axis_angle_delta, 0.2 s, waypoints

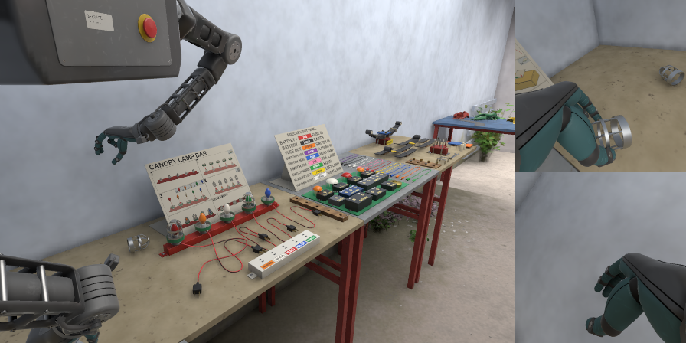R 318 -272 326, 57 10 -82, 80 15 58, 42, tips 15 18 124, 24 75 126, 6 75 125, -10 40 66. L -2 152 97, 15 -35 -92, -90 -43 2, 30, tips 15 -16 124, 15 -75 125, 6 -45 63, -10 -43 56. Base. Camera -506 431 588, 36 -87 -32, -93 -38 -2

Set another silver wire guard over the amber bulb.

right position: 0.0 0.0 0.0; gripper: 4.2; thumb: 0.0 0.0 0.0; ring: 0.0 0.0 0.0
left position: 0.1 0.0 1.5; rotation: 0.79 0.34 -0.50 6.9; gripper: 1.5; thumb: 0.1 -2.1 -0.4; index: 0.3 2.1 -0.4; middle: 0.0 0.0 0.0; ring: 0.0 0.1 0.0
